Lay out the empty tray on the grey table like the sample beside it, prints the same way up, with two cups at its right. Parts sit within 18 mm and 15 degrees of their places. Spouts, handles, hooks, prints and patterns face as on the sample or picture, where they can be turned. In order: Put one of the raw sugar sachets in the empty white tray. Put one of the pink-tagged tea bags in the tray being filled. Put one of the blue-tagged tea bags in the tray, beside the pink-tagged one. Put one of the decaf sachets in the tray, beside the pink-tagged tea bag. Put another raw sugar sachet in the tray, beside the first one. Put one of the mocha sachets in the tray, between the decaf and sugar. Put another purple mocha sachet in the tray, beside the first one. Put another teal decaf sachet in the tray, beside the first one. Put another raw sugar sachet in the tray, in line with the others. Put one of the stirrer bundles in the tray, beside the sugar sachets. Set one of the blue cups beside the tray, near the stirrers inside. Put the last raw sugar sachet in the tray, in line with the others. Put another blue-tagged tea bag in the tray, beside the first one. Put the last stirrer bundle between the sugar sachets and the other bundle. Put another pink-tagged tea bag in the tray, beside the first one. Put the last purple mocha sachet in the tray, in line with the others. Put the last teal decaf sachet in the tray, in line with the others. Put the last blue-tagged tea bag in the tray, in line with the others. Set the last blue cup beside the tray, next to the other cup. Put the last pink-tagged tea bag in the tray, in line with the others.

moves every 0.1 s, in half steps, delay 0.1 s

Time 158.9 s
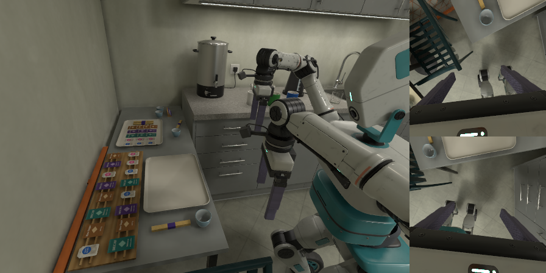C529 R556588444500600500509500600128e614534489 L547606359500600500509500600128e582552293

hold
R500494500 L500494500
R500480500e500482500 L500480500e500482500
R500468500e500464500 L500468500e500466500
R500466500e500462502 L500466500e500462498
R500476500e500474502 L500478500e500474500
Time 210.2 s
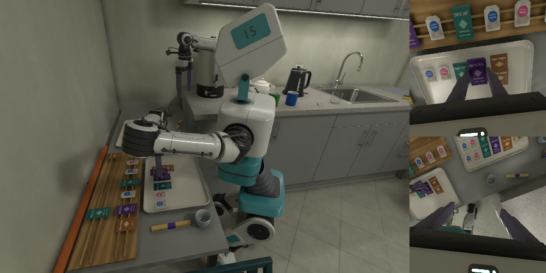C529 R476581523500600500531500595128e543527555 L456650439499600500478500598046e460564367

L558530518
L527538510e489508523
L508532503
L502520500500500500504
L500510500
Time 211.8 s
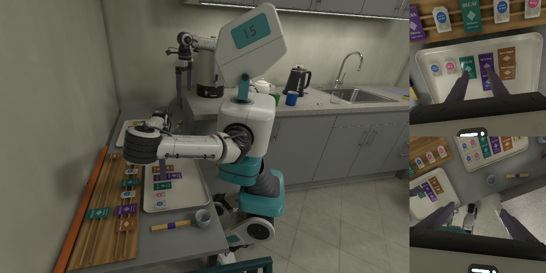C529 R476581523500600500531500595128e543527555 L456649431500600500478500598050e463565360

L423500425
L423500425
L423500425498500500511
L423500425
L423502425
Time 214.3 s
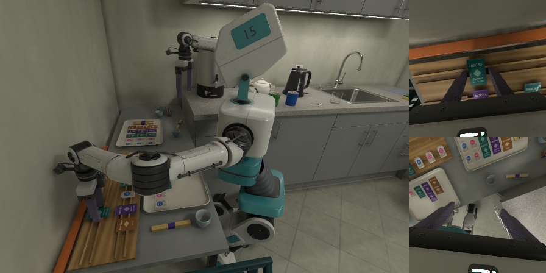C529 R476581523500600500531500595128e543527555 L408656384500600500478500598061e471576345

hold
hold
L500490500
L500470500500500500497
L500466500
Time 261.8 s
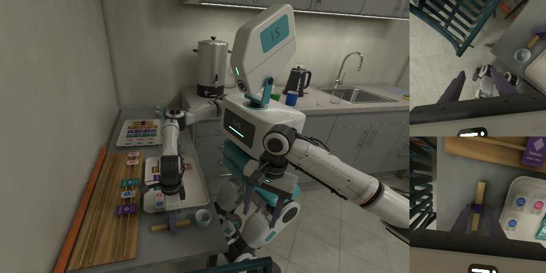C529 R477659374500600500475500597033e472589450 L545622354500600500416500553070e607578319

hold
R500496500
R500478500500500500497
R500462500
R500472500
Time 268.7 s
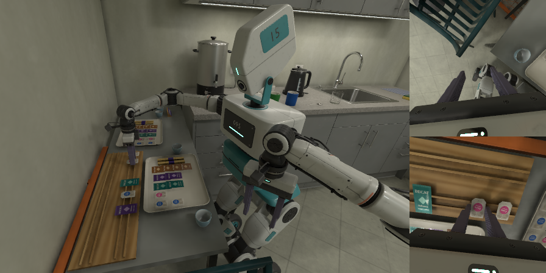C529 R415654464500600500478500598038e457588526 L545622354500600500415500553070e607578319

hold
hold
R514494490
R532488476
R554490457
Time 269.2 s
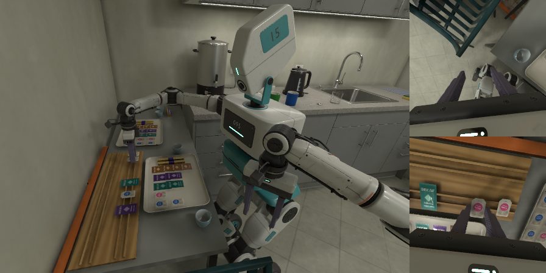C529 R417650462500600500478500598038e457586526 L545622354500600500416500553070e607578319

R575498442
R584500433
R586500431
R586500433
R586500433e490496452
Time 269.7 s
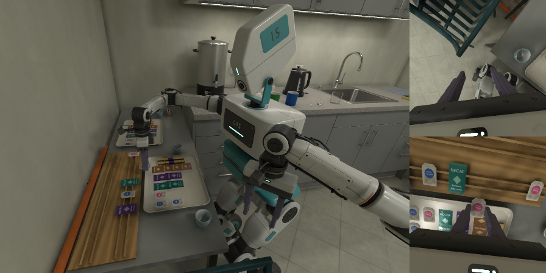C529 R438649445499600500478500598038e455586520 L545622354500600500416500553070e607578319

R586500433e491494446
R586500433e493496434
R586500433e496498429
R584502433e498500425
R582510434e502502424 Le500502500
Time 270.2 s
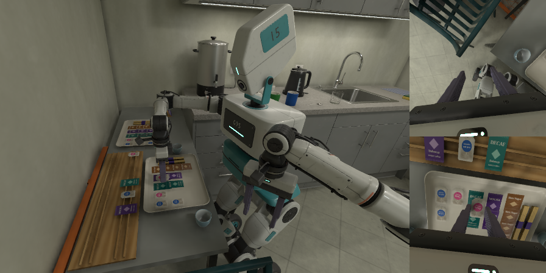C529 R462649426499600501478499598038e453585503 L545622354500600500416500553070e607578319

R577518440
R552532461
R523540481
R507536495
R500524500500500500504
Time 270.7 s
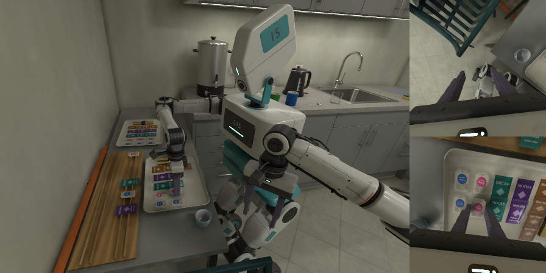C529 R476657415500600501478499598038e454588487 L545622354500600500416500553070e607578319

hold
hold
R500500500
hold
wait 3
R498478500
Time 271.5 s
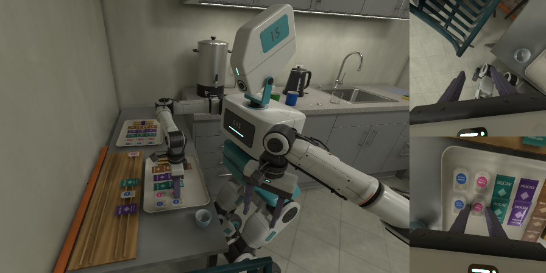C529 R476659415500600500478500598042e454589487 L545622354500600500416500553070e607578319

R491456495
R463454477
R433464459500500500519
R416480448
R409494445
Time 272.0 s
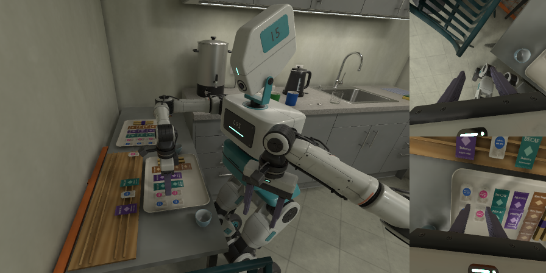C529 R465650409500600500478500598042e454585484 L545622354500600500415500553070e607578319

R405500443
R405502443
R412502448
R420502451
R433506459
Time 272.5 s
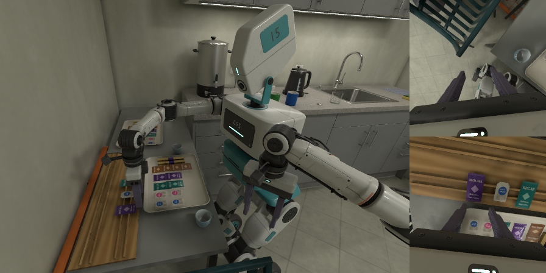C529 R441649394501600501478499598061e460585468 L545622354500600500416500553070e607578319

R449514471
R470516484
hold
R496502497
hold
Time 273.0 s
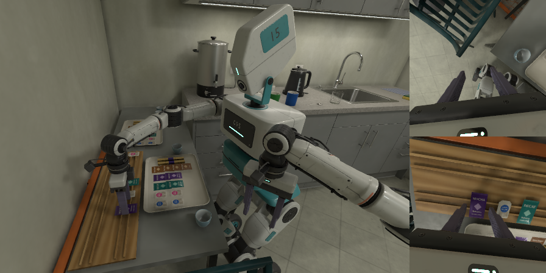C529 R432652389500600500478500598061e468586454 L545622354500600500416500554070e607578319

hold
R500508500
R502520502
R502526502
R500520500
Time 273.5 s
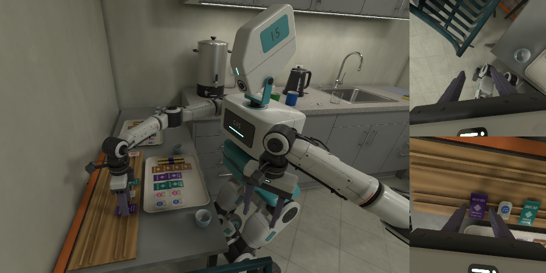C529 R432654389500600500478500598061e467587455 L545622354500600500416500553070e607578319

R500512500
hold
hold
R500502500500500500483
hold
hold
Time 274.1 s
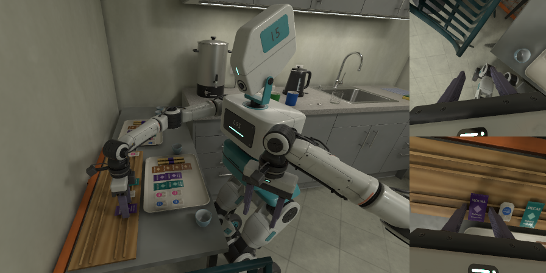C529 R432656389500600500478500598061e467588455 L545622354500600500416500553070e607578319

hold
hold
R500488500
R500468500500500500497
R500466500
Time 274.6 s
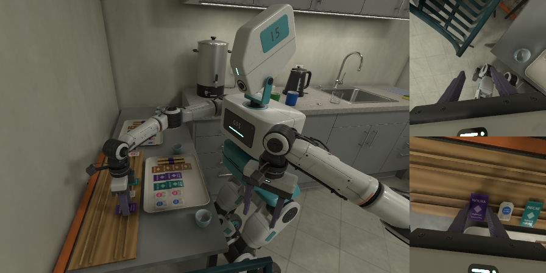C529 R432655389500600500478500598046e467588455 L545622354500600500416500553070e607578319

R500484500
hold
hold
R502498502
R510492514
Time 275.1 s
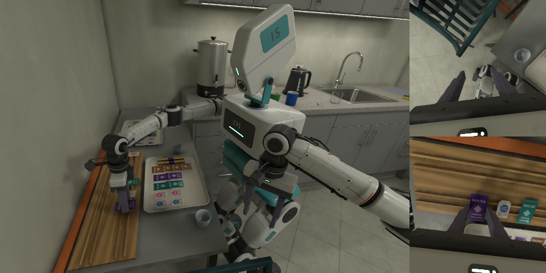C529 R432651389500600500478500598046e467585455 L545622354500600500416500553070e607578319

R524488528
R540492546
R552498560500500498500
R561500569
R568500576
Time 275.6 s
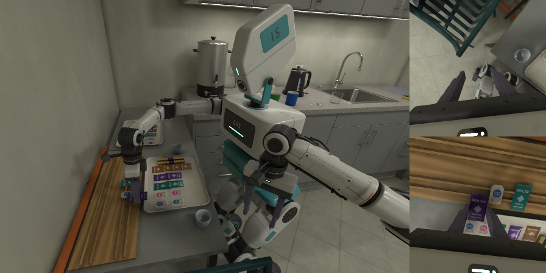C529 R442649400499600500478500598046e458585472 L545622354500600500416500553070e607578319

R572500580
R571502582
R571502582
R571502582
R572500580
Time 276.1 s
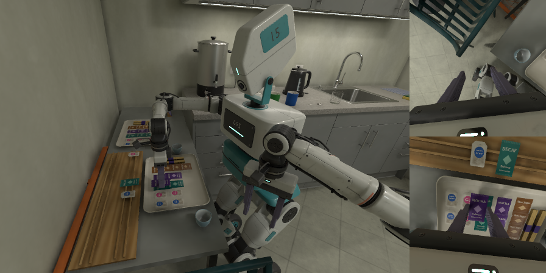C529 R461649422499600499478500598046e453585495 L545622354500600500416500553070e607578319

R572500580e502496563
R570506580e503498563
R568512576e507500553
R553524558e505512539
R530538532e501518522
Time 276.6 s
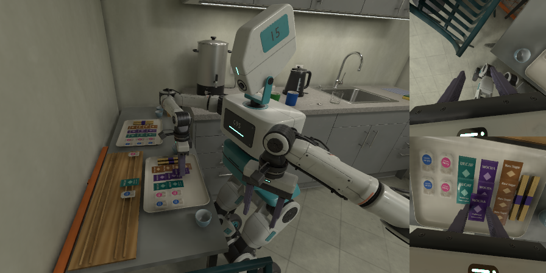C529 R480651444499600499478500598046e454585513 L545622354500600500416500553070e607578319

R512538514e501516510
R503526505500500498505e501514504
R500512500500500500504e500508502
hold
R500502500
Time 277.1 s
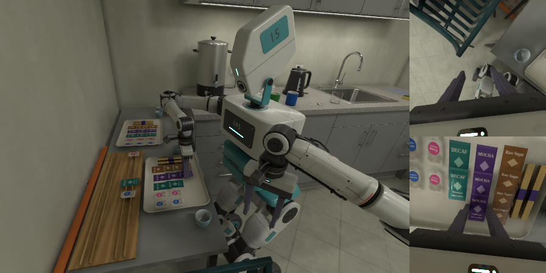C529 R483658447500600500478500598051e454589516 L545622354500600500416500553070e607579319

hold
hold
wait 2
R498478498
R490458497
R457458486
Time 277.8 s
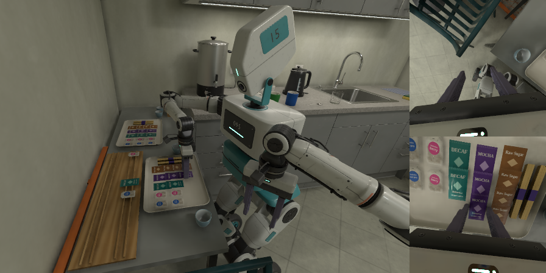C529 R483656446500600500478500598050e454588516 L545622354500600500416500553070e607579319

R423470473
R406484467
R400496466500500500511
R398500466
R398500464e496494471
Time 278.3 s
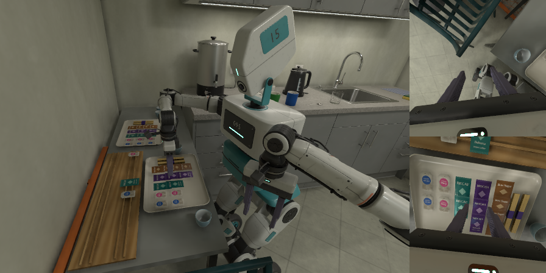C529 R463649440501600500479500598050e454586515 L545622354500600500416500553070e607579319

R398500464
R396502464
R398502464
R404502467
R429510476
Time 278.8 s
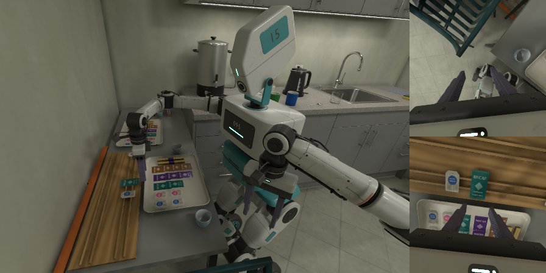C529 R434649430501600500478500598061e453585503 L545622354500600500416500553070e607579319

R454518484
R477514491
hold
hold
hold
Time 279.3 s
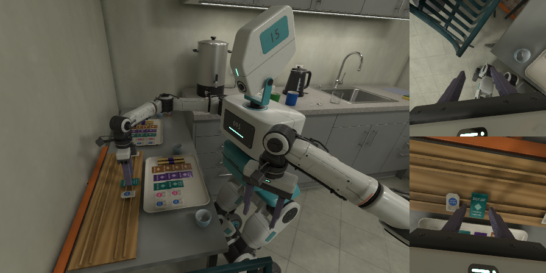C529 R423652427501600500478500598061e453586496 L545622354500600500416500554070e607579319

R500512502
R500524502
R500524502
R500518500
hold
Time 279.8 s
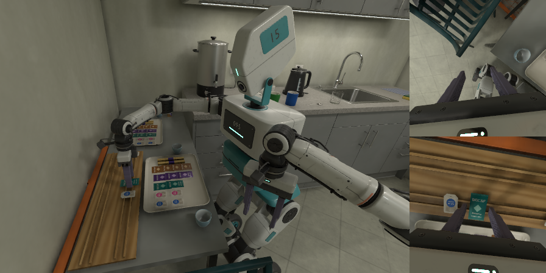C529 R423655427500600500478500598061e453588496 L545622354500600500416500553070e607579319

hold
R500502500500500500483
hold
hold
hold
hold
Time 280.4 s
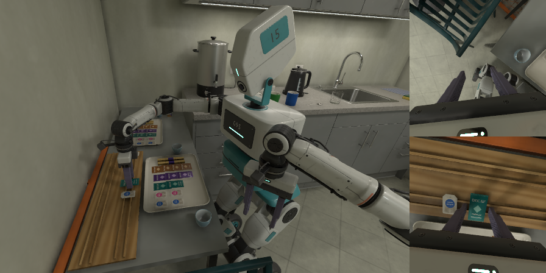C529 R423656427500600500478500598049e453589496 L545622354500600500416500553070e607579319

hold
R500498500
R500480500500498500497
R500462500
R502470500
R500490500
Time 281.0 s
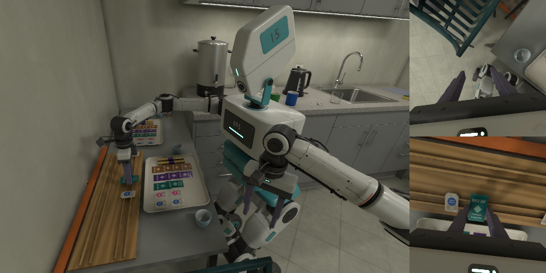C529 R423651427500600500478500597046e453587496 L545622354500600500415500553070e607579319

hold
hold
R518494500
R540488503500502500500
R566490507
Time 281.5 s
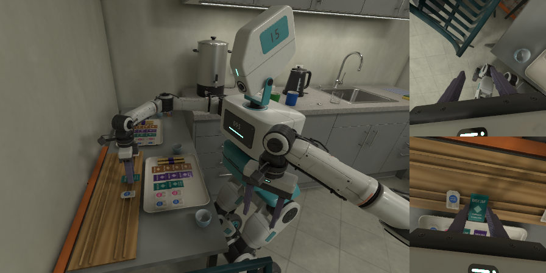C529 R426650427500600500478500597046e453586497 L545622354500600500416500553070e607579319

R590498508
R602502508
R606502508
R606500508
R606500508e500496502
